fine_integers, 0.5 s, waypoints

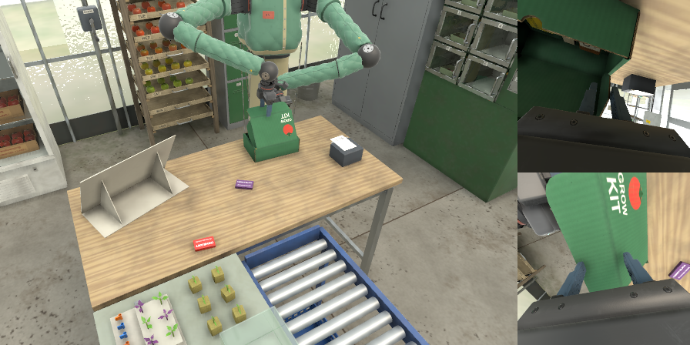R 741 -136 222, -14 -4 -99, 96 25 -14, 69. L 697 -19 130, 79 25 -56, -33 94 -5, 25. Base. Camera 2336 -358 1135, -77 9 -63, 12 99 0
74087,-13626,22151,-18619,-24181,1746,6880,69733,-1857,12957,-3962,21366,1428,2477,0,0,0

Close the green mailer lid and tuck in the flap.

73836,-13528,21704,-18606,-24161,1701,6880,65098,735,15962,-888,22763,846,3777,8,18,16
